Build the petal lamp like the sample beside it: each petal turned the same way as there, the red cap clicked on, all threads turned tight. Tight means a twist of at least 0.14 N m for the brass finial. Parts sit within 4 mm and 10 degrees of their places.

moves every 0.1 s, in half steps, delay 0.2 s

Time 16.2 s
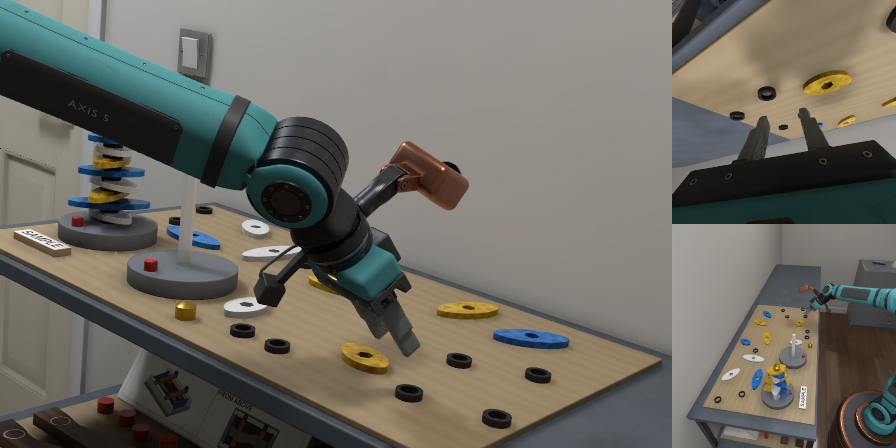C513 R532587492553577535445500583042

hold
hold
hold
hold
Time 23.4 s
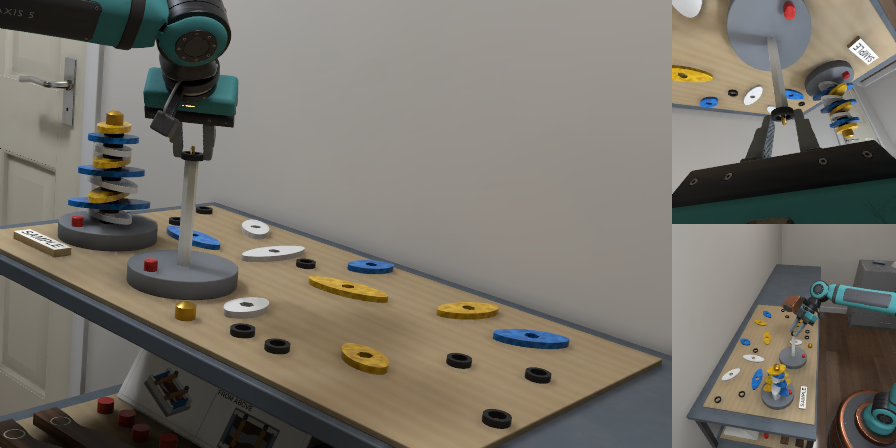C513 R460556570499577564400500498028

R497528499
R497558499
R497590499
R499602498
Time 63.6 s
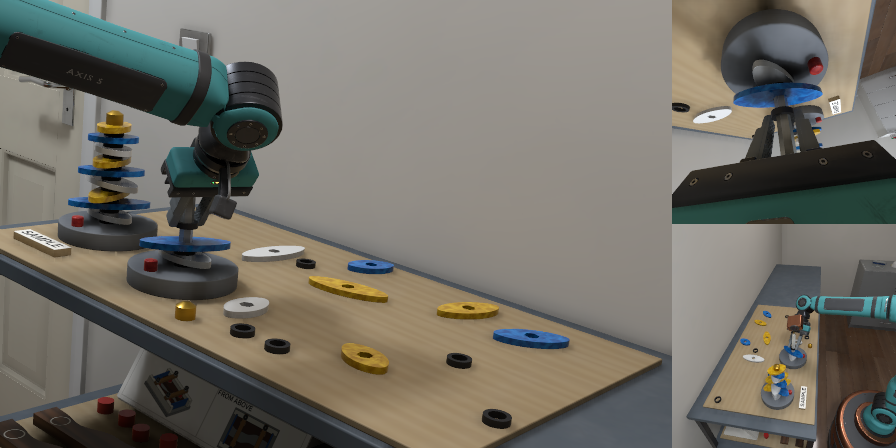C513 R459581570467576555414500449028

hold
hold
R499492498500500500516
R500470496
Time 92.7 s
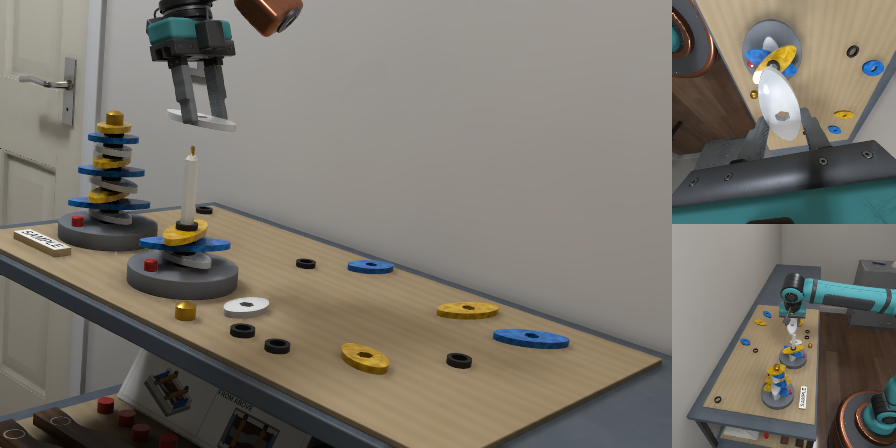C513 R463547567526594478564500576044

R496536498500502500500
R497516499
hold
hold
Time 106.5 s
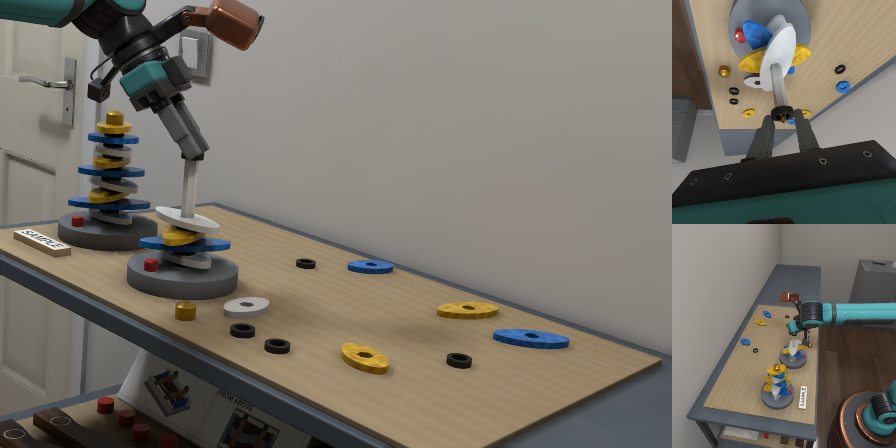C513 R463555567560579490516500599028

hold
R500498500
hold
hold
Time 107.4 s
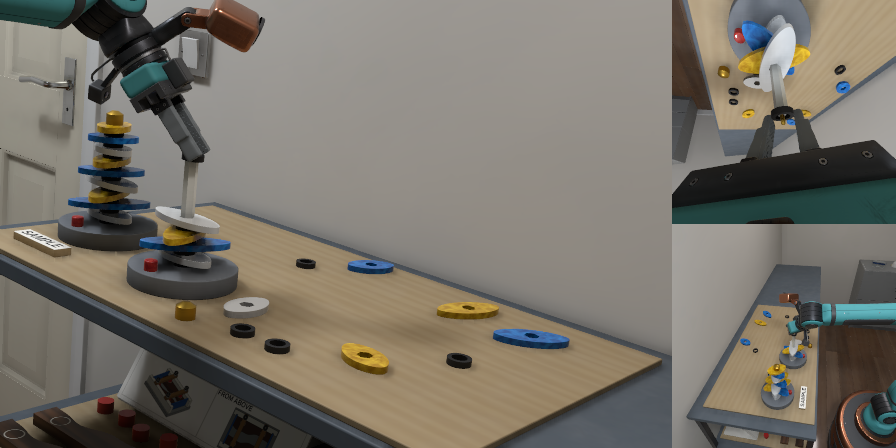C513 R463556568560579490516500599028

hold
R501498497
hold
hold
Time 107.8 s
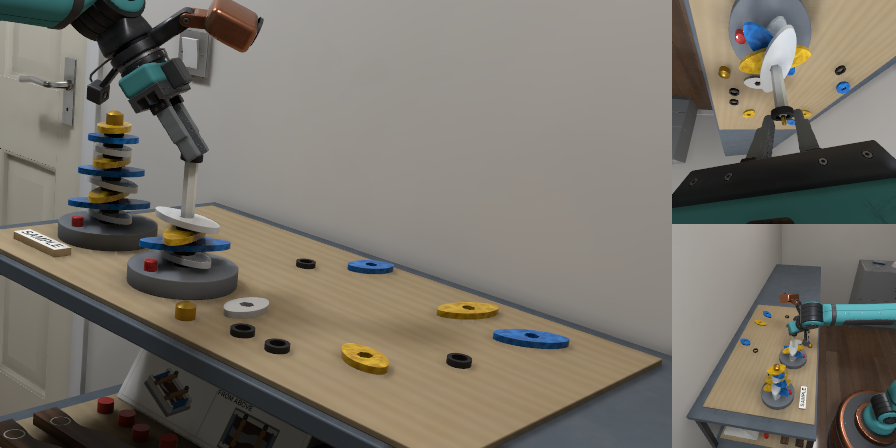C513 R463556567560579490516500599028

R499500498
hold
hold
hold
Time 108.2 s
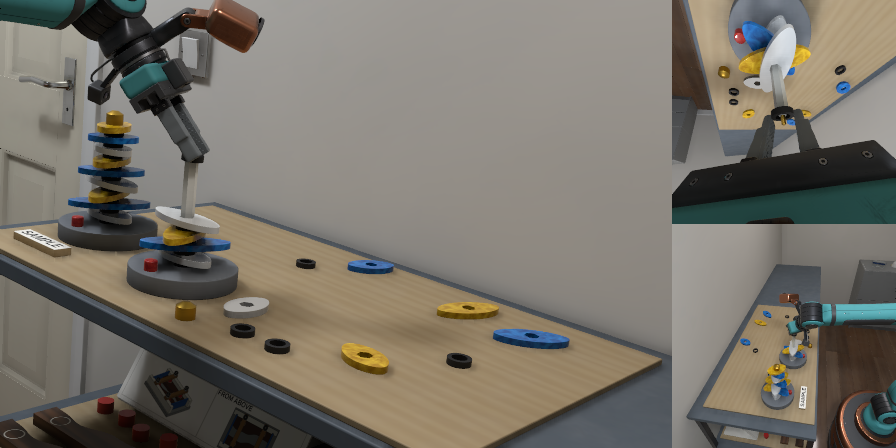C513 R463556567560579490516500599028

R499518498
R499540498
R499564498
R499574498
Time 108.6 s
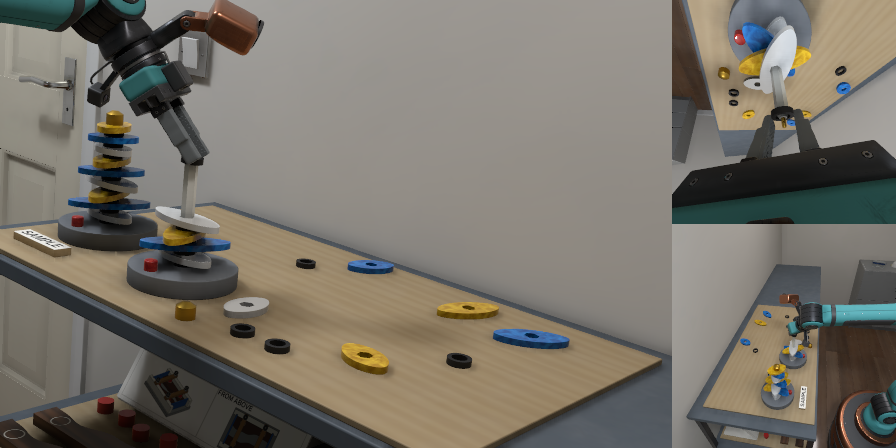C513 R463558567560579490516500599028

R497572499
R497562499
R497542499
R499522498500498500515
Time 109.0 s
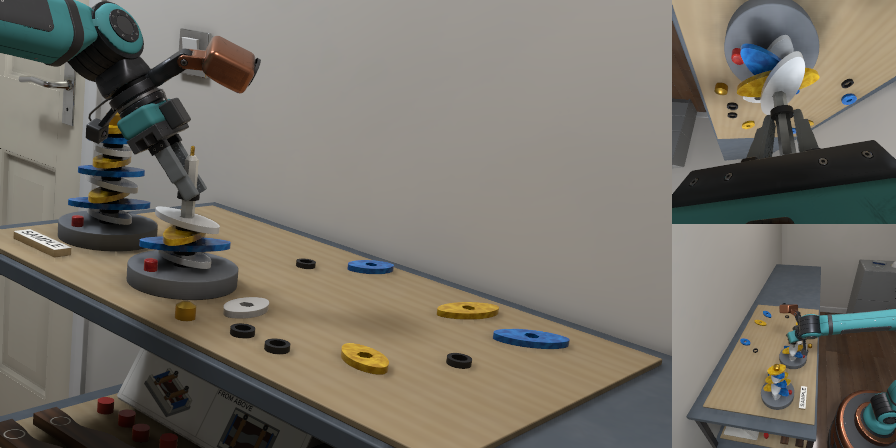C513 R463572567560579490516500599027

hold
R499500498
hold
R499494498500500500516
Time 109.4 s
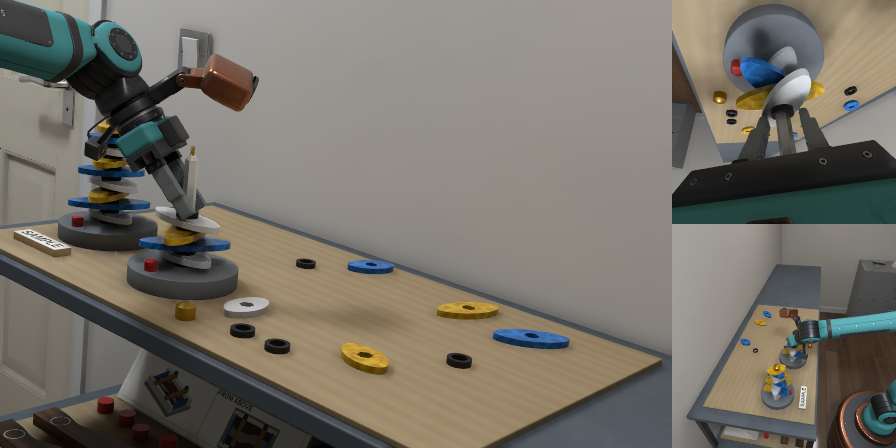C513 R463575567560579491515500599042

R499470498
R499440498
R499406498
R501386497
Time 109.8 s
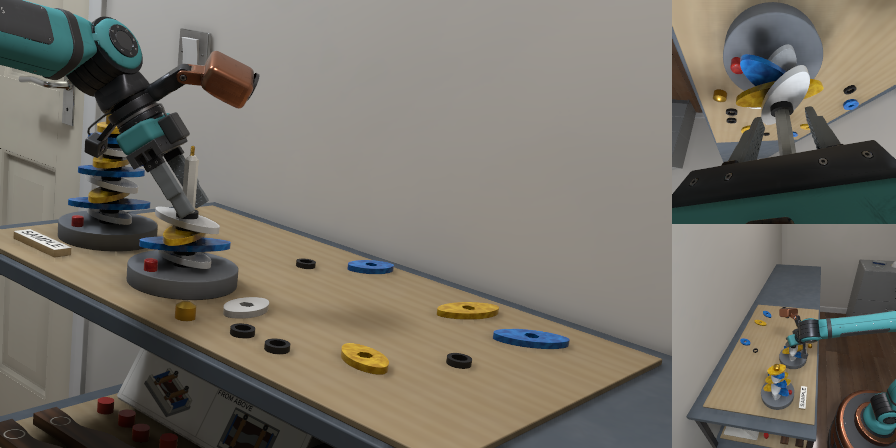C513 R463571568560579490515500599058

R517380494
R540390491500498500500
R576430485501496502500
R601472480499496503500
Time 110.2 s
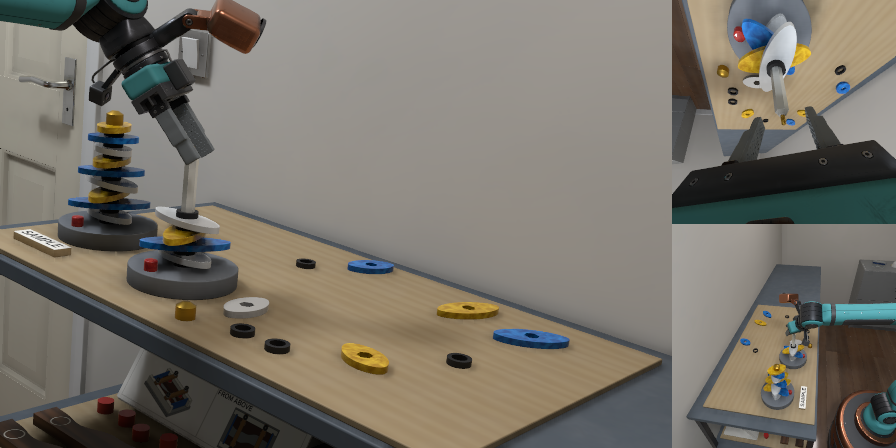C513 R464554567560579491515500599058

R619510474499496503500
R622528476499494503500
R620538476501494502500
R617542475501494502500
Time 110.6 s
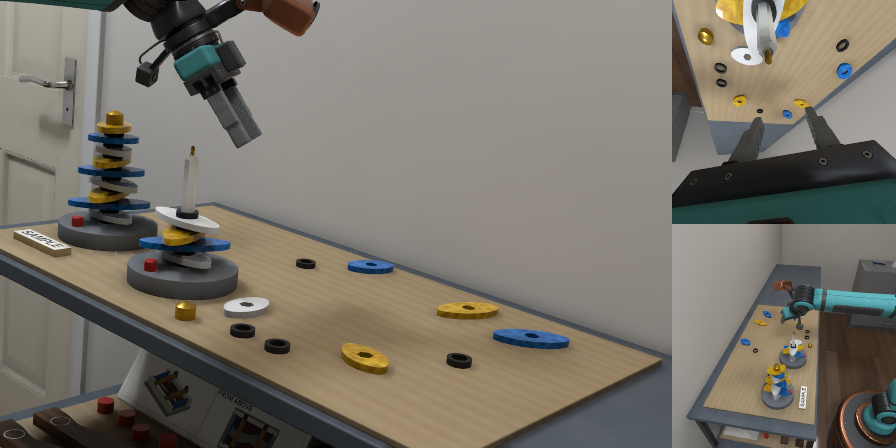C513 R485550563558581493512501599058

R617548475502494503500
R617546475499494503500
R618546477499494503500
R616546478499494503500
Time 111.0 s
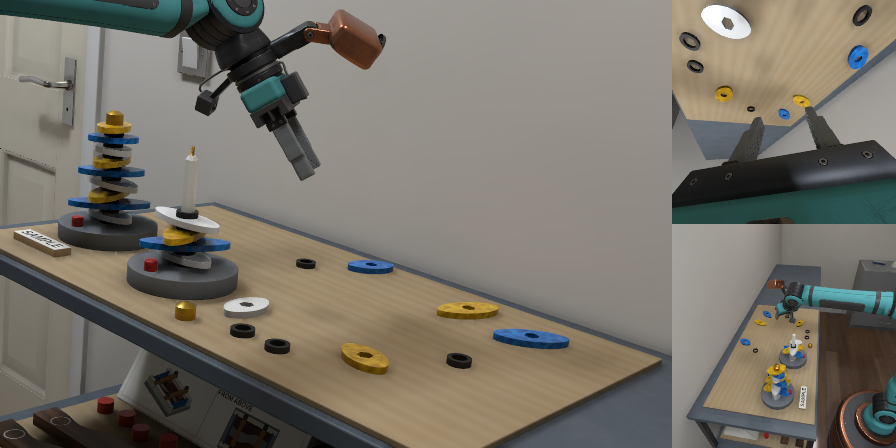C513 R506558559556582495508500600058

R617546475501494502500
R617544475501494502500
R617544475501494502500
R616544478499494503500
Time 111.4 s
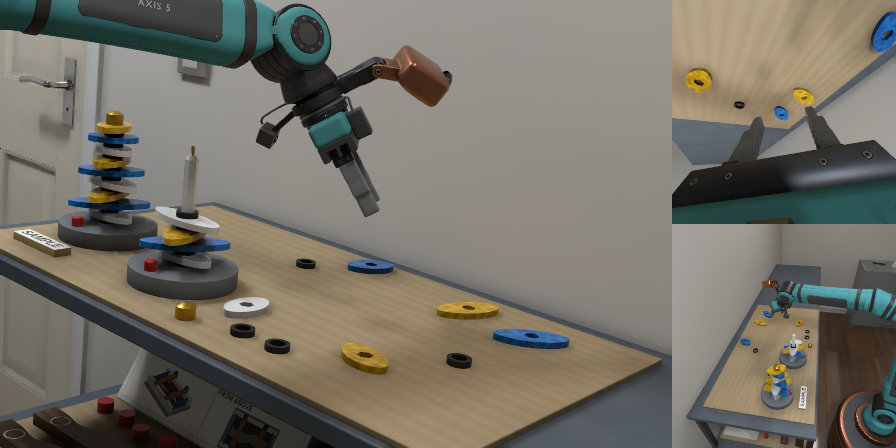C513 R527567555555584497504500600058

R615546476499494503500
R615546476499494503500
R616544478501494502500
R616544478501494502500
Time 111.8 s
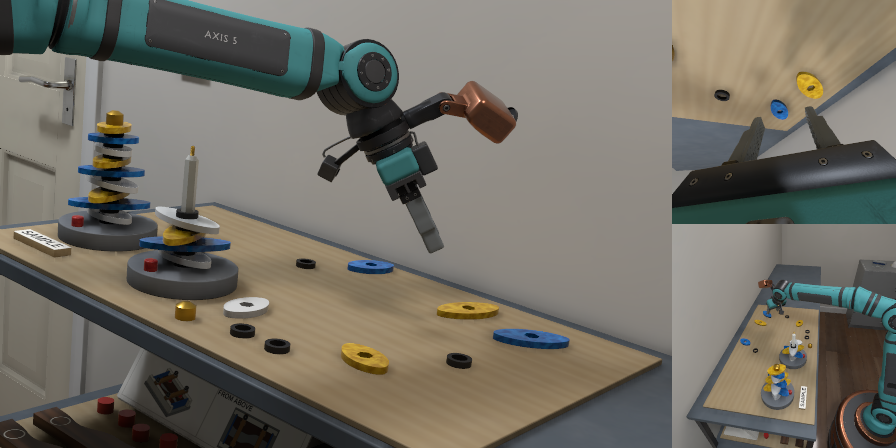C513 R545574552553585499501500600058

R616544478499494503500
R612544478499494503500
R597538481499496503500
R576528485501496502500
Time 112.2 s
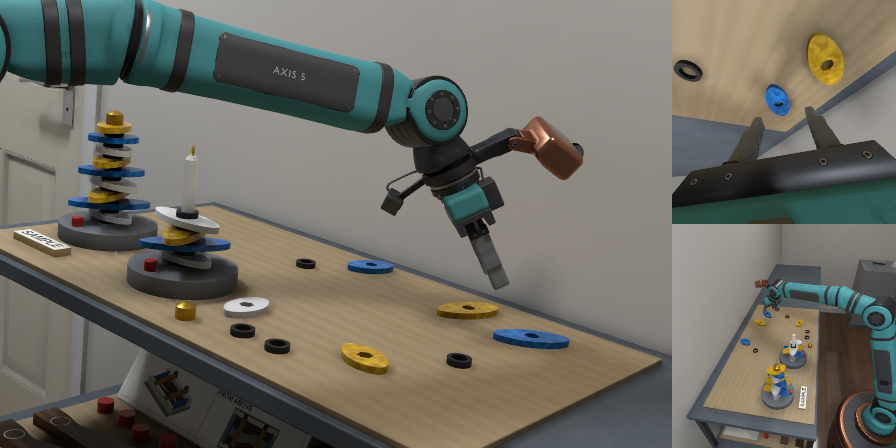C513 R568583547551586501497500600058

R544514491
hold
hold
hold
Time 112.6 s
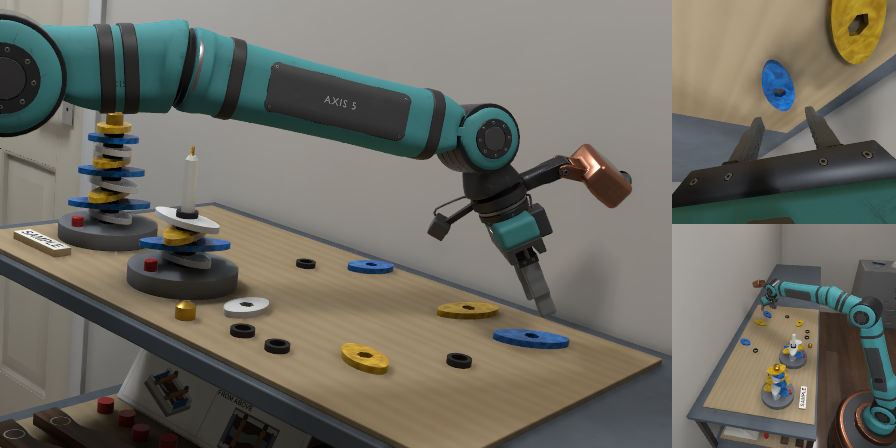C513 R579588545549587503495500600058

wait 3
R497496502
hold
hold
R496496500
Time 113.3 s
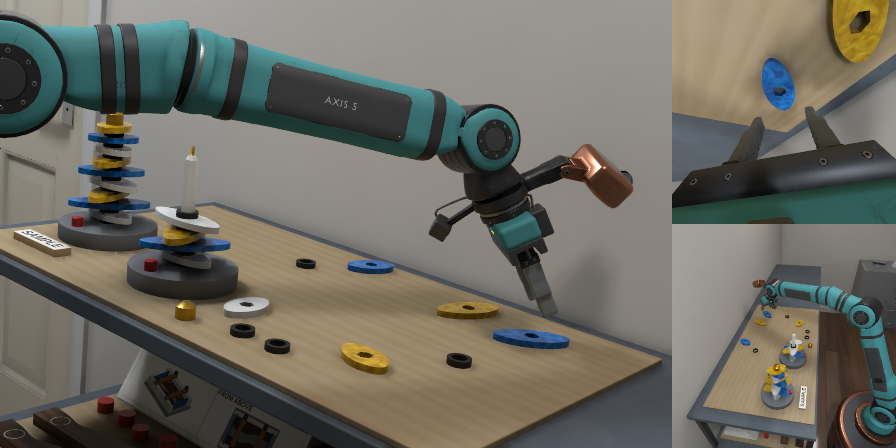C513 R579588545550587503495500600058

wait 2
R500526500
R502554499500502500500
R502570499
R499560498
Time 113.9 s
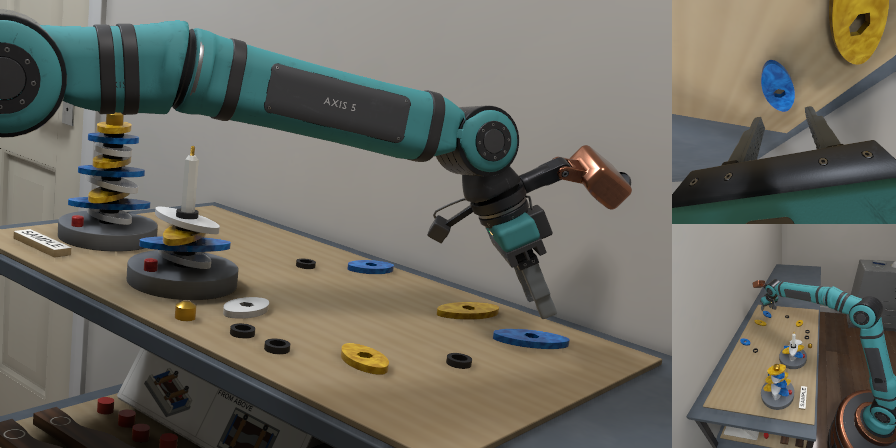C513 R579591545550587502495500600058

R497532499
R496510500
hold
hold
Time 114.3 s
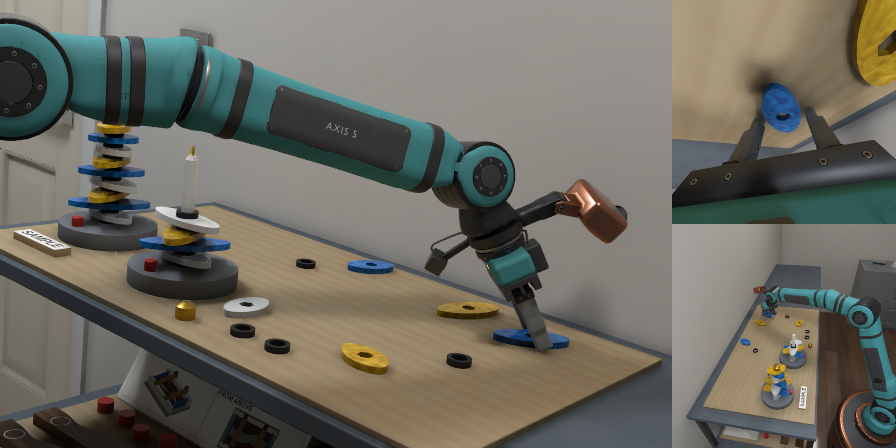C513 R579599545550587502496500600058

R498498501500500500476
hold
hold
hold
R494484502
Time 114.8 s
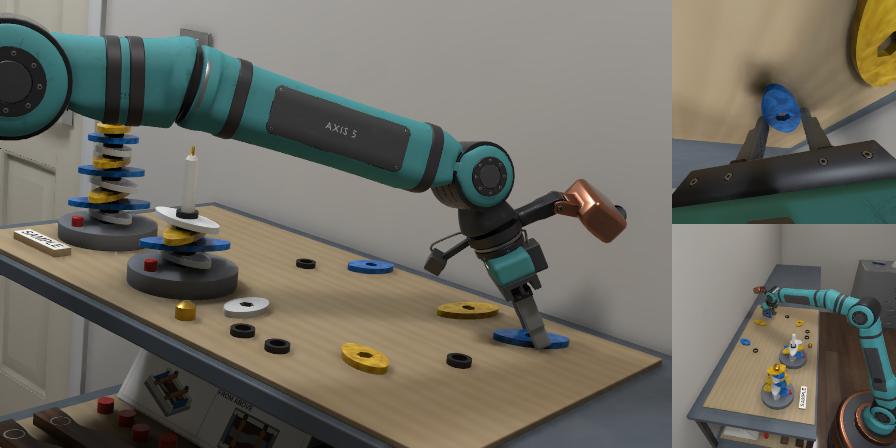C513 R579599545550587502496500600045

R489458502
R467430507500498500500
R432416513500496500500
R403416519500492500500
R386422523500492500500
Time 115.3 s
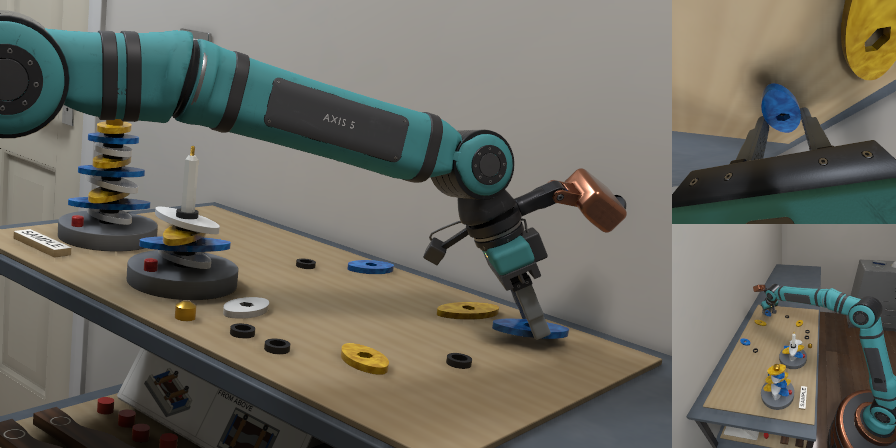C513 R576592545550587502495500600045

R385426524500492500500
R384430522500492500500
R382430523500492500500
R381430522500492500500
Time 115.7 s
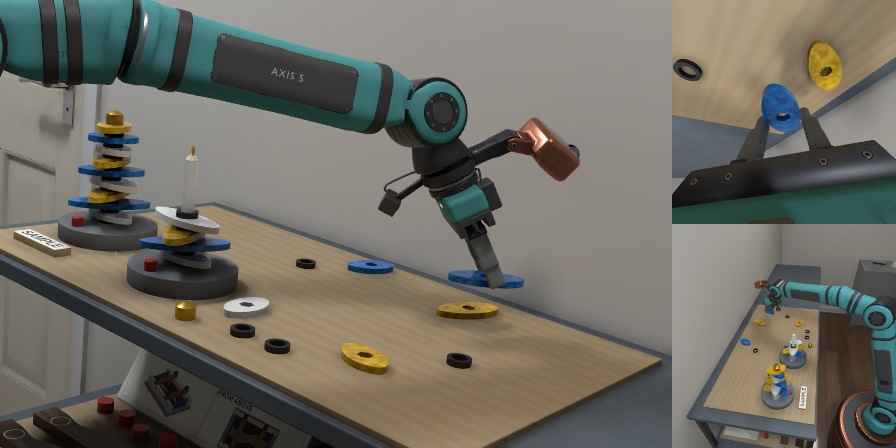C513 R560580549550586504491500600045

R382430523501492502500
R384430522501492502500
R384430522501492502500
R384430522500494500500
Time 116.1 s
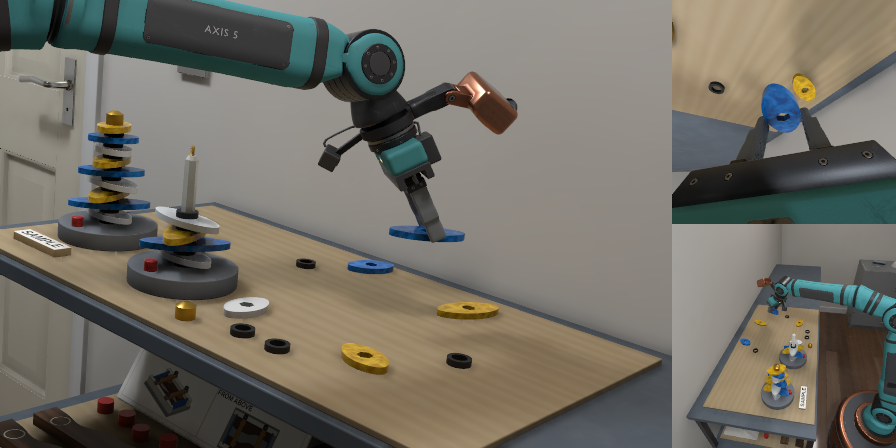C513 R539568553550586507486500599045

R384430522500494500500
R384430522500492500500
R384430522501492502500
R384430522501492502500
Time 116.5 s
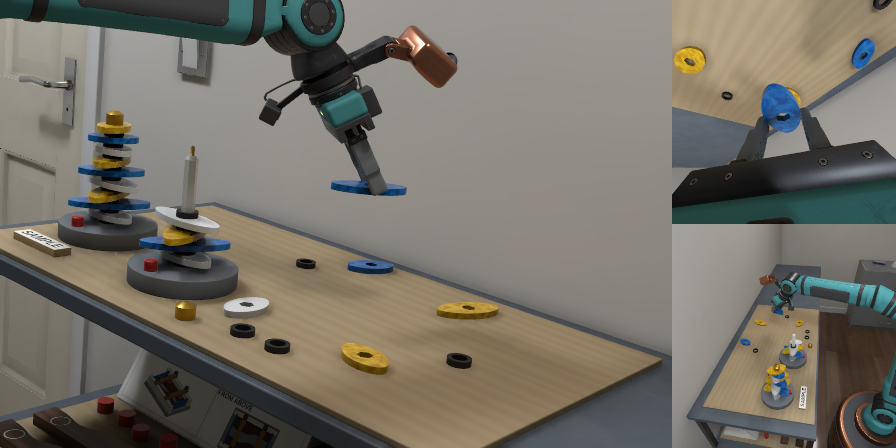C513 R517555558550586509482500598045

R384430522501492502500
R383430521500492500500
R381436522500492500500
R378446521500492500500
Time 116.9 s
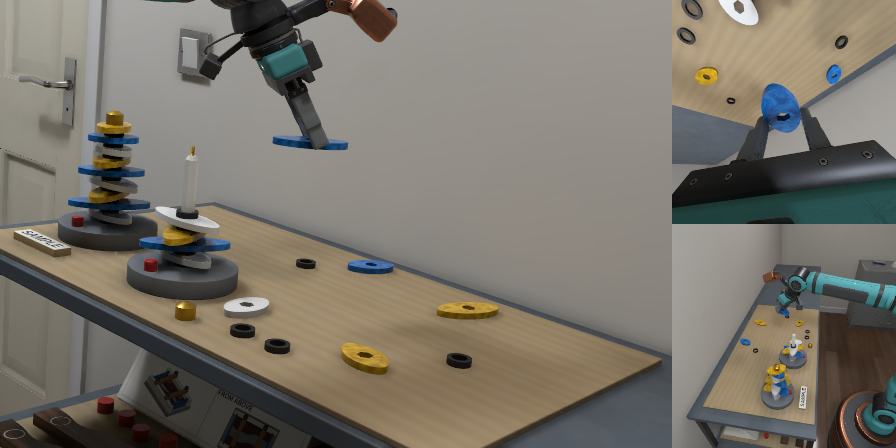C513 R496543562549586512477500597045

R379478523501492502500
R383518521501492502500
R400558519501494502500
R426584514500494500500
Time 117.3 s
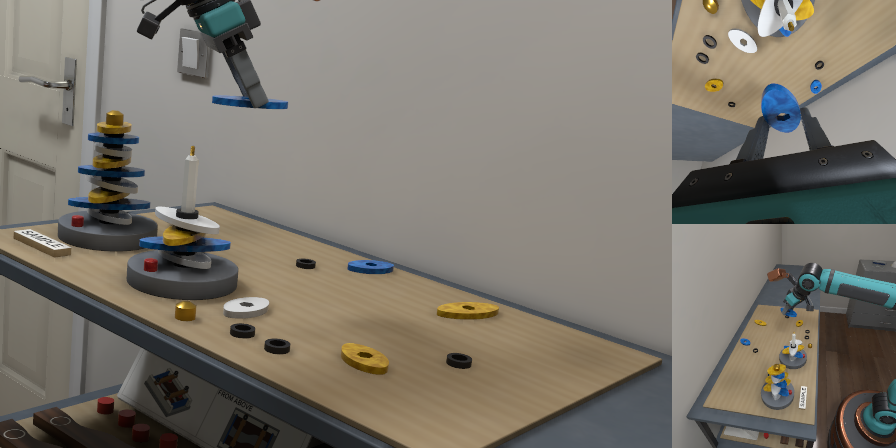C513 R475536566549586514472500596045

R455588507
R478576502
R492552498
R496526498
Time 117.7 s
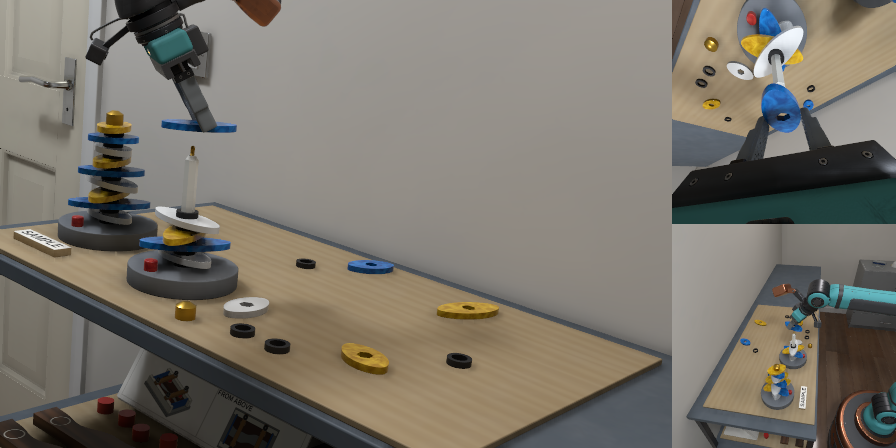C513 R464548569548586515470500595045

hold
hold
hold
hold
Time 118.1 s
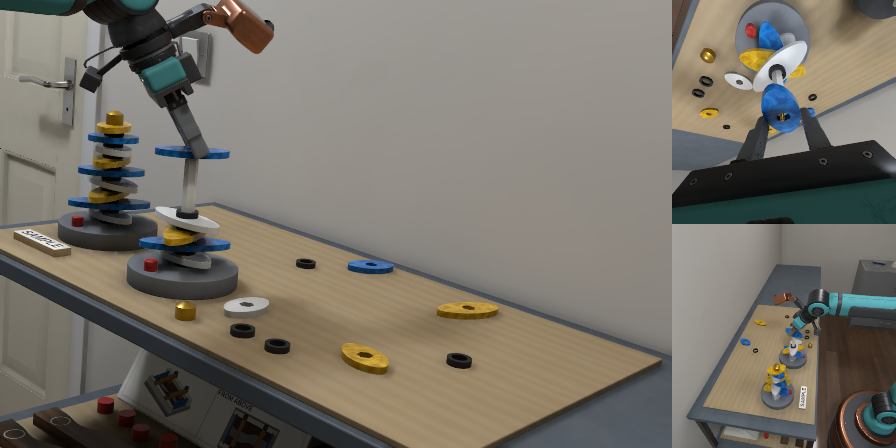C513 R463555569548586515469500595045

hold
R501498497
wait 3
R498502497
R496506498
R496508498
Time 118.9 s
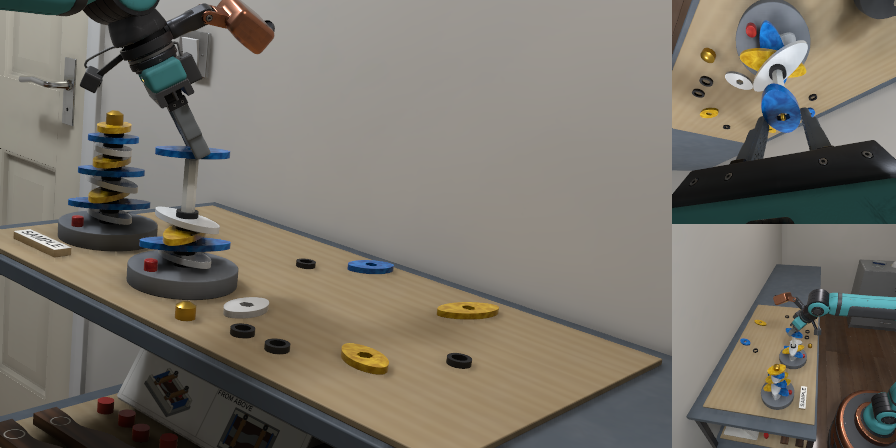C513 R463555569548586515469500595045

R497506499
hold
R499500498
hold
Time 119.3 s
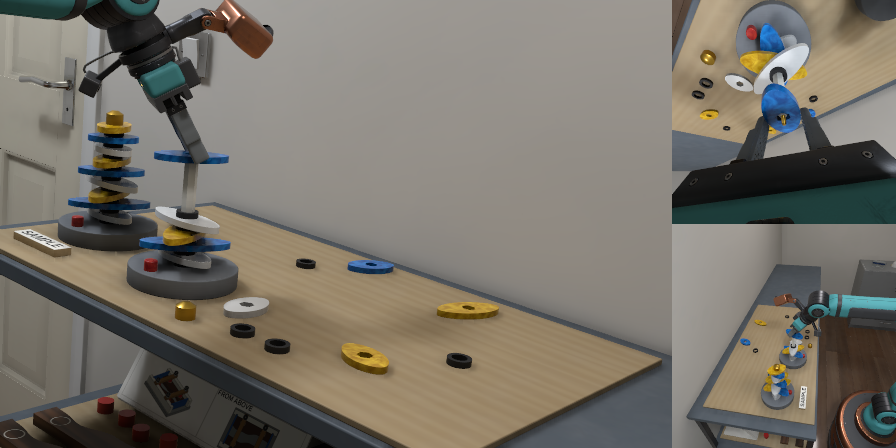C513 R463556569548586515469500595045

R499498498
hold
R499502498
R499528498
R499558498
R499582498
R497584499
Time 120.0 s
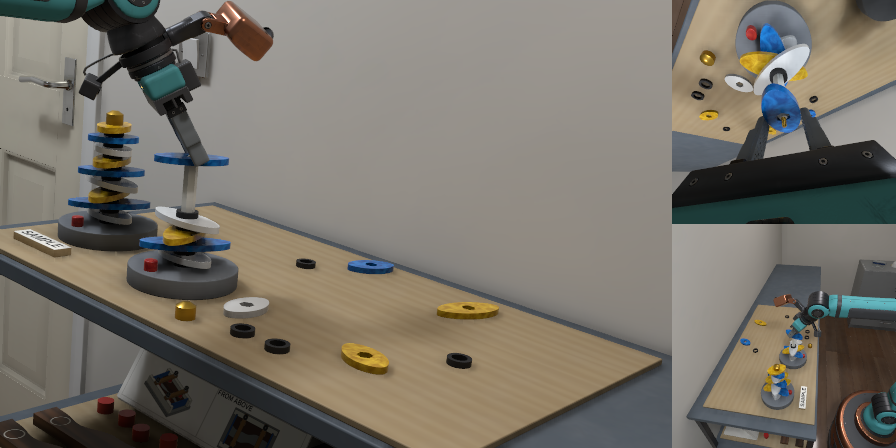C513 R463559568548586515469500595045

R497560499
R497532499500500500513
R499510498
hold
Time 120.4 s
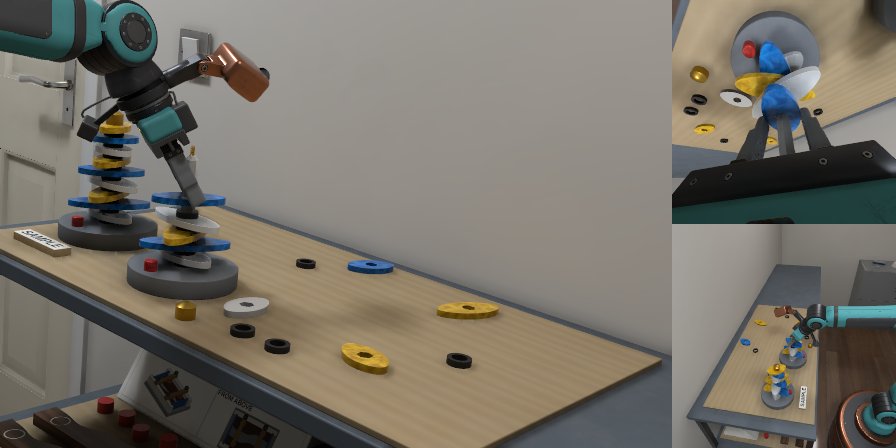C513 R463572569548586515469500595045

hold
R495494496
R479480492
R459462484
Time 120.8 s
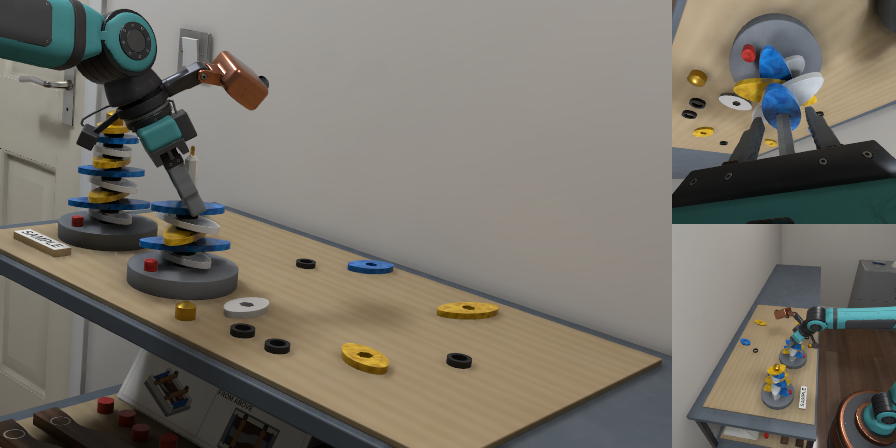C513 R463573569548586515469500595058

R435444473
R420436461501500502484
R418452439499500503500
R428476418
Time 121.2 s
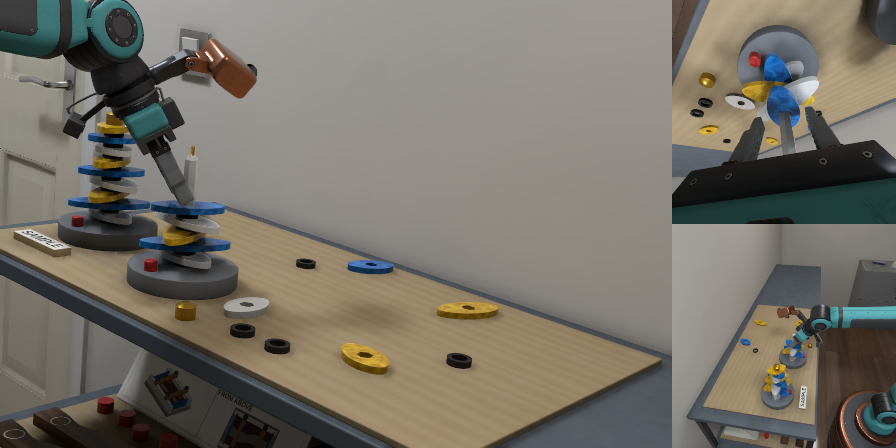C513 R457568566548586515469500595058

R468508402499498506500
R509530399497498507500
R551546413496498509500
R576550430495498510500
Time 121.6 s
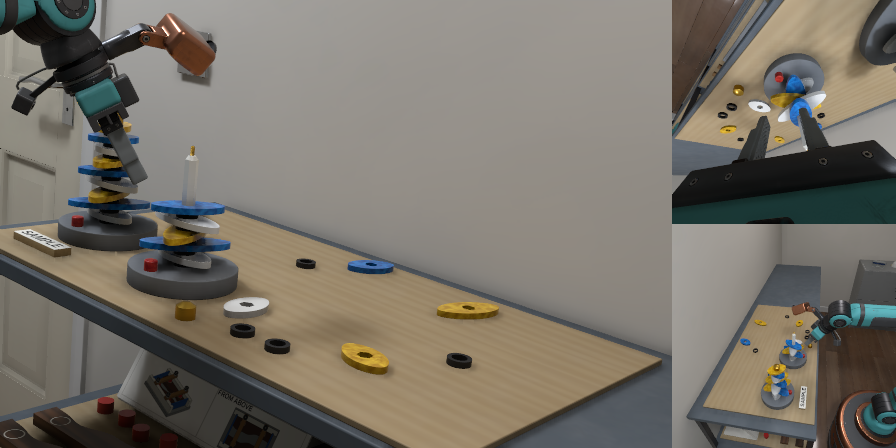C513 R445564551546587516469500595042

R594550442496498509500
R600552448496498509500
R604552450495498508500
R602550451495498508500
